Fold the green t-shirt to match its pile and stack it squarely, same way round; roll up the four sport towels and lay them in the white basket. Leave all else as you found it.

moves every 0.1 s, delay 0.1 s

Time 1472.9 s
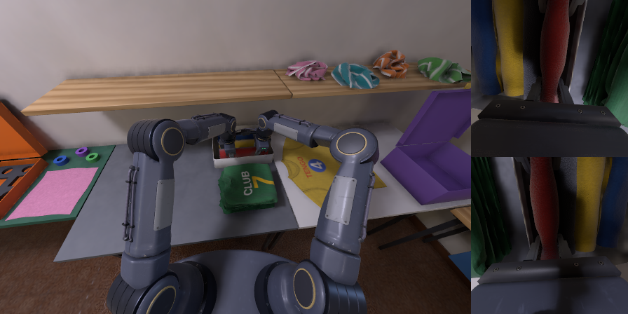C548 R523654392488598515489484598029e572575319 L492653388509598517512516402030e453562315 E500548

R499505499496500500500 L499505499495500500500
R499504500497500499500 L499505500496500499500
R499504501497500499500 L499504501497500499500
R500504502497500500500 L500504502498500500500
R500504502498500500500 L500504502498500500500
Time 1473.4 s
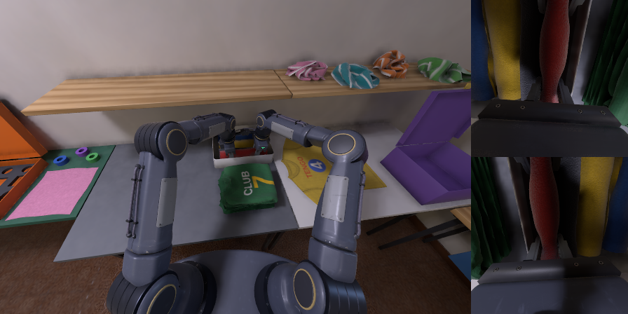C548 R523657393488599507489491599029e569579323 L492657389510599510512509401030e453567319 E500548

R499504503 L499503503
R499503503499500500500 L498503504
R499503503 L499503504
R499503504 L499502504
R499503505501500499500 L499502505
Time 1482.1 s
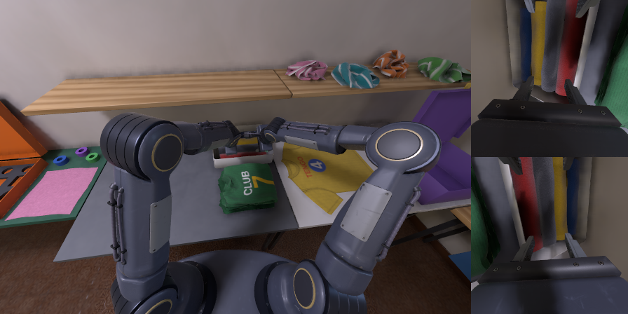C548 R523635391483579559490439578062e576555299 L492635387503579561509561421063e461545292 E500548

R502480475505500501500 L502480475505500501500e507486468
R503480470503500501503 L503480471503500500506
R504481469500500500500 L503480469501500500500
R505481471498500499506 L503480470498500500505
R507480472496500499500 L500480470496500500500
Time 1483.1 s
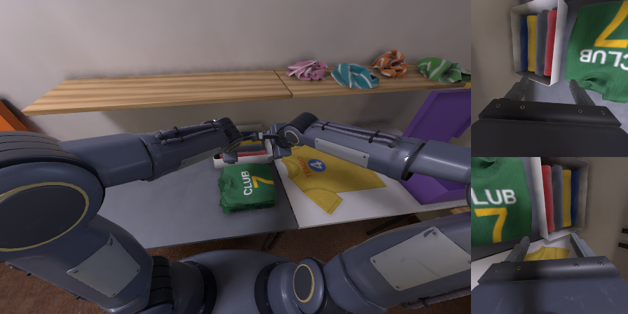C548 R531613362484583553490445583084e579542266 L491613357504583555510555417084e444535267 E500548

R515483474492501499500 L490482473492501500500
R516484475491501499506 L488483474492502500506
R518484475491502499500 L485484475491501499500
R520484475491502499506 L483485475491501499506
R521485475491502499500 L482485475491502499500
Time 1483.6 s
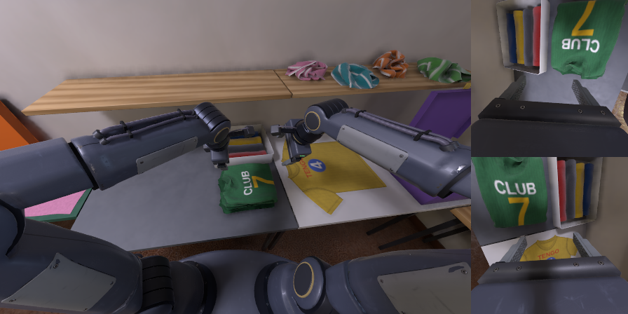C548 R541604348486591540491459591102e575539252 L484604344506591542508541409101e431535261 E500548

R523485475491502499506 L479485475491502499506
R524486476492502499500 L477486476491501499500
R524487477492501499500 L476487477492501500503
R520490481493501499500 L480490481493501500500
R515493486495501500500 L485493486495501500500
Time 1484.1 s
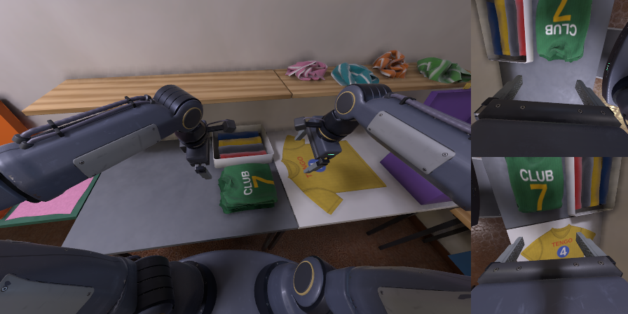C548 R553597336488596526493473596108e571538243 L473597332509596527506527404110e419538255 E500548

R509497493497501500500 L492496493
L498498497499500500500
hold
L500500500
hold
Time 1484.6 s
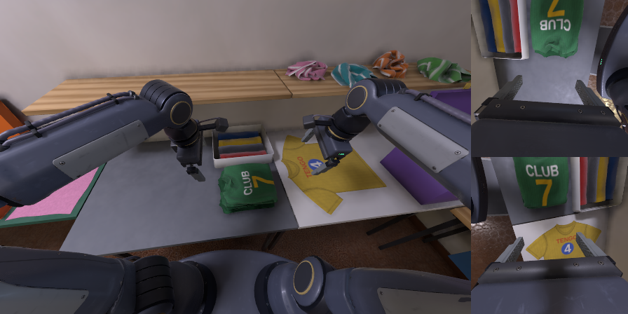C548 R555597335488596524494475597108e570538243 L471596330509597525506524403110e417539254 E500548

hold
hold
hold
hold
hold
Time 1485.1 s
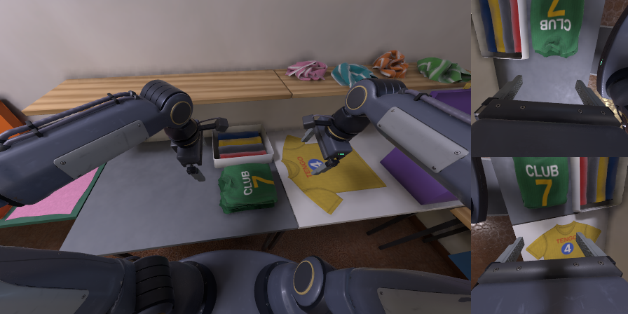C548 R555597335488596524494475597108e570538243 L471597330509597525506524403110e417539254 E500548

hold
hold
hold
hold
hold
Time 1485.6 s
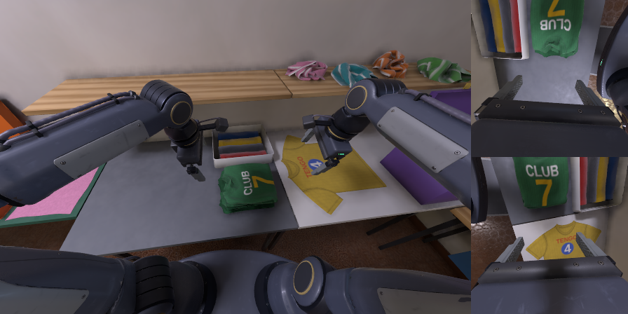C548 R555597335488596524494475597108e570538243 L471597330509597525506524403110e417539254 E500548

done
